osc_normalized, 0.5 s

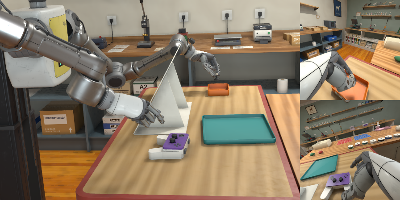R 474 -364 143, 28 68 -67, 92 -40 -2, 54, tips 11 3 134, 16 98 135, 7 47 80, -11 44 71. L 725 453 95, 44 -43 -79, -72 -70 -1, 5, tips 16 -35 134, 17 -65 135, 7 -49 68, -12 -46 60. Base. Camera 616 -1647 553, -10 96 -26, 99 8 -6

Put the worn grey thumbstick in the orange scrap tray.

[0.003, 0.005, 0.000, 0.000, 0.000, 0.000, -0.04, 0.000, 0.000, 0.000, 0.000, 0.000, 0.000, 0.000, 0.000, 0.000, 0.000, 0.000, 0.000, 0.046, -0.017, -0.187, 0.076, 0.080, -0.001, 1.00, 0.000, 0.000, 0.000, 0.000, 0.000, 0.000, 0.000, 0.000, 0.000, 0.000, 0.000, 0.000, -0.001, -0.002, 0.000]
